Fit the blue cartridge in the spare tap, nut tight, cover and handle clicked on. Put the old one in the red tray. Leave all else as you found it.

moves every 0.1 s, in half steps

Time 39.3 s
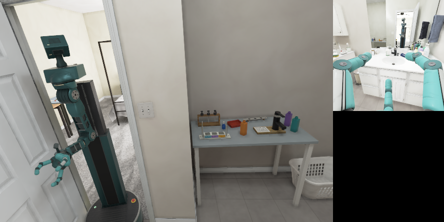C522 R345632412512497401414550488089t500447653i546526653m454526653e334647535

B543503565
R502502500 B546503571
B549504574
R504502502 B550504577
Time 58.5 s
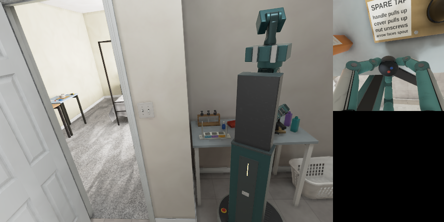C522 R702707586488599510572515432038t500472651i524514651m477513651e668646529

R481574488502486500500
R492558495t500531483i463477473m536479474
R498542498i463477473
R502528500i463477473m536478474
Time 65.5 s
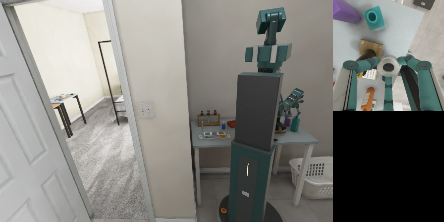C522 R753681586500600500464500407046t500469651i527516651m473516651e690636539

R534584435
R532592445500498500500
R524600456500498500500
R517604470
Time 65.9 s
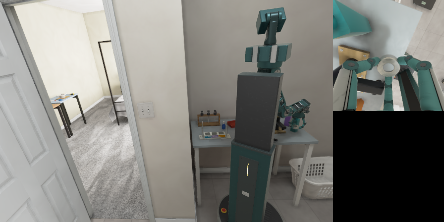C522 R759701575500600500466500406046t500469651i527516651m473516651e692637534

R510600481
R505590490
R502574496
R500554498
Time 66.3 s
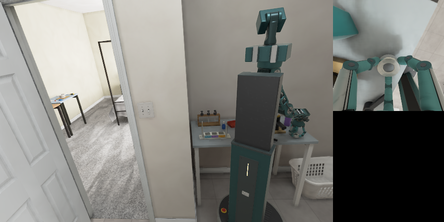C522 R760718573500600500466500406046t500469651i527516651m473516651e697633535

R500536500
R500522500
R500510500
hold
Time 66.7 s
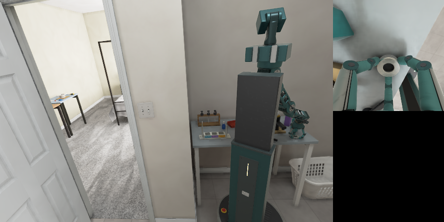C522 R760722573500600500466500406046t500469651i527516651m473516651e702630536

hold
R498504500500498500500t500524490i469482483m530483484
Rt500509497i489493496m511494496
Rt500499500i500500501m500500501
Rt500499500i501500500m499500500
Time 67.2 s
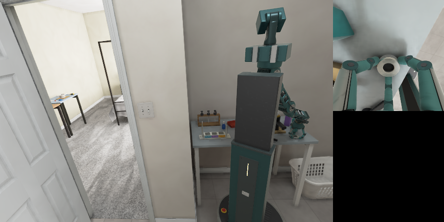C522 R760722573501600500467500406050t500467651i529517652m471517651e702630536

Rt500498500i501501500m499501500
R496504500t500498500i501501500m499501500
Rt500494500i505503500m495503500
Rt500492501i507504501m494504501
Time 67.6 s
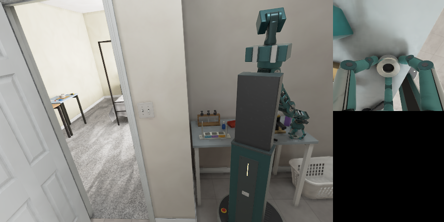C522 R760723573500600500467500406057t500462651i532518652m468518651e701630536

Rt500495501
R500494500
R500480500t500499500
R500462500
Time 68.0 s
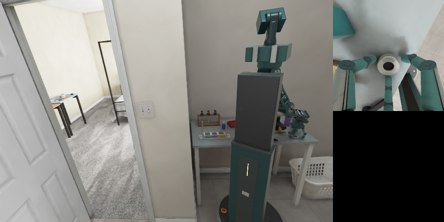C522 R760720573500600500467500406066t500458652i537521653m465520652e700632536

R500440502
R495422506t500503500i497498499m503498500
R488406517500502500500t500504500i495497499m504498500
R483400530500504500500i495497500
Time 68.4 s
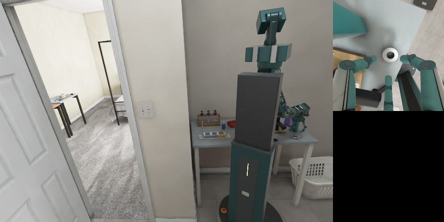C522 R759703575501600500466501406061t500461652i534519652m467519652e692637533

R475402548500508502500t500504500i496498500m504498500
R468412561498510502500t500504500i496498500m503498500
R461424575498512502500t500504500
R456434584500512500500i495497499m505497499
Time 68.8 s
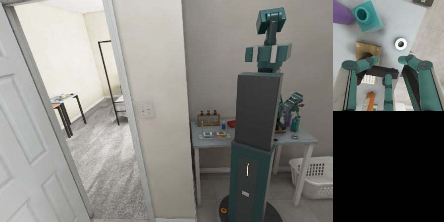C522 R751685589500600500459500409052t500465652i530517652m470517652e688638538

R453442588502512500500t500511497i485492495m515492495
R454446584500512500500t500502499i497498499m503498499
R459452574500512500500t500499501i503502501m497502501
R466464563500510500500
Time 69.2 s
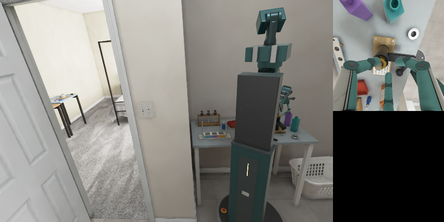C522 R742674606501600500451500413044t500468652i526515651m475515651e686636547

R478484544500506500500
R485504527500504502500
R493528513
R498542504
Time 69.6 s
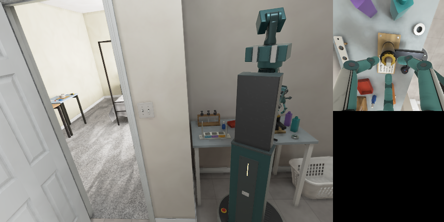C522 R739677611500600499449499414049t500467652i528516652m472516652e685634551

R500542500
R500534500
hold
R500506500
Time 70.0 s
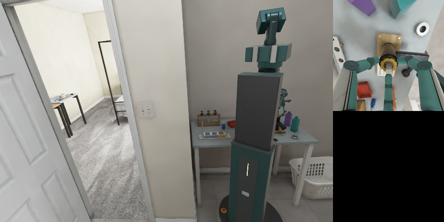C522 R739682611500600500449500414049t500467652i529516652m472516652e684635550

R500500500
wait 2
R500506498t500503500i498499501m502499501
R498510498t500505500i497498501m503498501
Rt500505500i496498500m504498500
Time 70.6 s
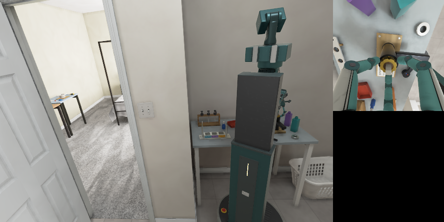C522 R739684611500600500449499414046t500469652i527516653m473516653e684635549

R500502500t500505500i495497500m505497500
Rt500502500i496498499m504498499
Rt500502499
Rt500503499i497498499m504498499
hold
R500502500m503498499
hold
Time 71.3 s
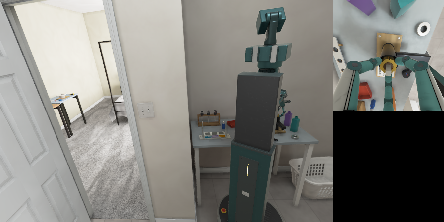C522 R739684611500600500449500414038t500472652i524514652m476514653e684635549

R500502500
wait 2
Rt500511497i488493495m513492495
Rt500522490i474485485m526484485
Rt500533482i462478472m538478472
Rt500533481i461477471m539477470
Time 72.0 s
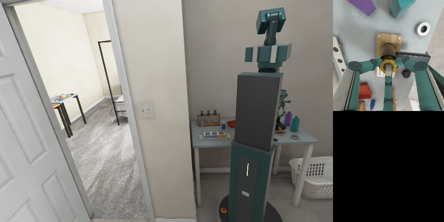C522 R739684611500600500449500414034t500474652i522513651m478513652e684635549

Ri462478471
Rt500527486i468481479m533481478
Rt500523489i472484483m529483482
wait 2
R500500500502492500500
R500500500502482498500
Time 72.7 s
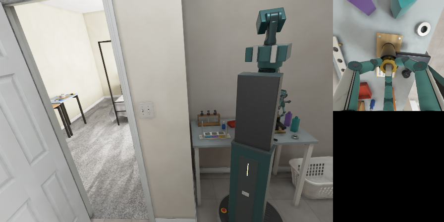C522 R739684611500600500451500413034t500475652i522513651m478513652e684636549

R500500500500464498500
R500500500500446500500
R500498500500428502500
R500498498500416500500
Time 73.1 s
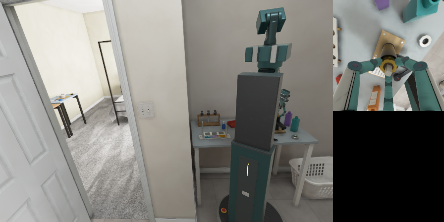C522 R739684611500600500485500401034t500474652i522513652m478513652e688634549

R500498498500408500500
R500498498500408500500t500527486i468481479m532481478
R500498500500408500500t500530484i465479475m536479474
R500498500500408500500t500533481i462478471m539477470
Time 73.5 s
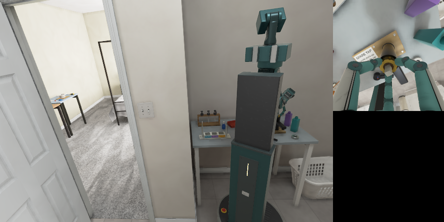C522 R739684611500600500549500413034t500475652i522513651m478513652e697626554

R500498500500408500500t500531483i464479474m536478473
R500498500500414500500t500525487i470482481m530482480
R500498500500444500500t500523489i472483483m528483482
Rm529483482
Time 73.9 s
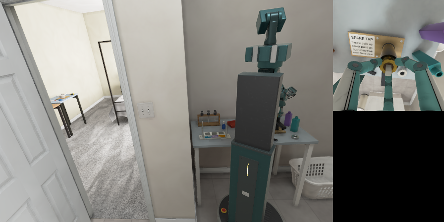C522 R739684611500600500588500453034t500475652i522513651m478513652e705614561

hold
hold
Rt500512495i485491493m516491493
R500500500t500501500i499500500m501500500
Rt500499500i501500500m499500500
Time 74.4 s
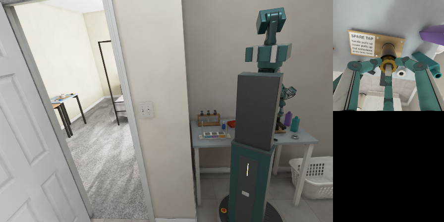C522 R739684611500600500589500454035t500474652i522513652m477513652e705614561

R500498500500508500500t500499500i501501500m499501500
R500500498500546500500t500498499i501501499m499501499
R500500498500586500500t500498499i501501499m498501499
R500500498500608500500t500494500i505503500m495503500
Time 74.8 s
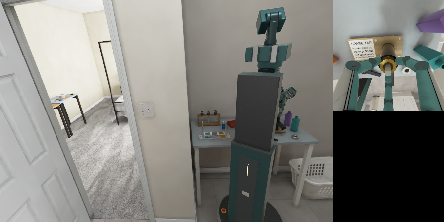C522 R739684611500600500570500429041t500471652i524514652m475514652e700622557

R498498500502612500500
R498500500502614500500
R498500500500612500500t500502501i498499501m502499501
R498500502500612500500t500504500m504498500
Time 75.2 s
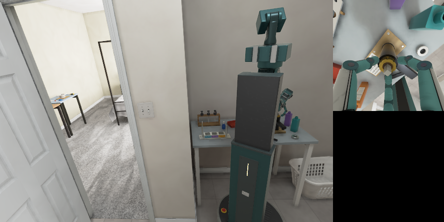C522 R739684610500600500496500400050t500466652i528516652m471517652e689633550

R498500502500606500500t500505500
R498500502502568500500t500505500i496497500m505497500
Rt500505500i496498500
Rt500508497i489494496m510494496
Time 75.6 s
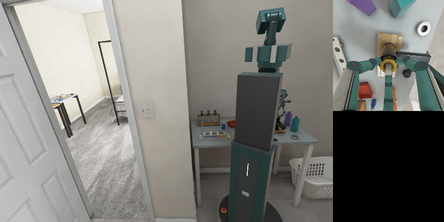C522 R739684611500600501448501415039t500472653i524514653m476514653e684636549

Rt500515493i480488490m519489490
Rt500514494i482489491
Rt500512495i484491492m516491492
R500498500498476500500t500514495i481489491m519489491
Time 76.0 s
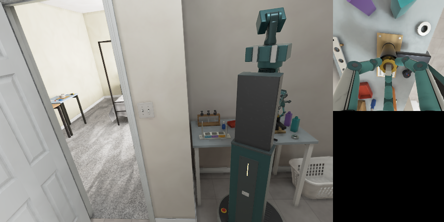C522 R739684611500600501449501414035t500474652i522513652m478513652e684636549

R500500498498432500500t500514494i481489490
R500500498500400500500
R500500498500388500500
R500500500500386500500
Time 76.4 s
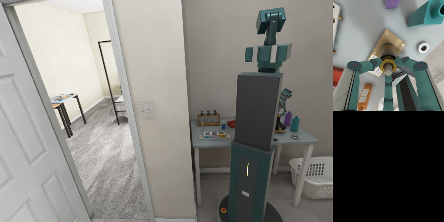C522 R739684611501600500507500400035t500474651i522513652m478513652e690632550

R502500500500386500500
R502500500500386500500t500507497i490494496m510494496
R502500500500386500500t500499500i500500501m501500500
R500500500498410502500i501500500m499500500
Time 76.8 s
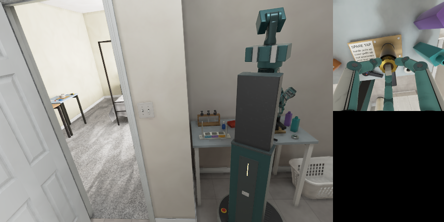C522 R739684611501600501578500437036t500473651i522513652m477513652e702620558

R500498500498454502500t500499500i501501500m499501500
R500500500498512502500t500498500i502501499m499501500
R500500498498566500500t500497500i502501500m498501500
R498500498500600500500t500494500i505503500m495503500
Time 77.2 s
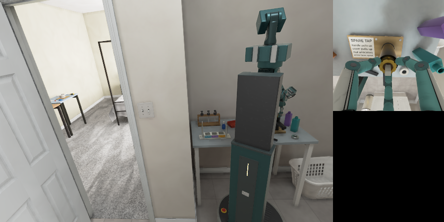C522 R740684611500600499577499436041t500470652i524514652m475514652e702619558

R498500498500612500500m494503500
R498500500500614500500t500497500i504502500m496502500
R498500500500612498500
R498500502502612498500t500505501i496498500m504498500
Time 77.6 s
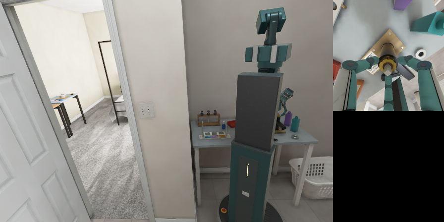C522 R740684610500600499506499400051t500466652i529517652m470517652e691632551

R498500502502612500500t500509500i496498500
R498500502502588500500t500504500
R500500502500546498500t500505500i496498500m504498500
R500502500498488500500m504498500
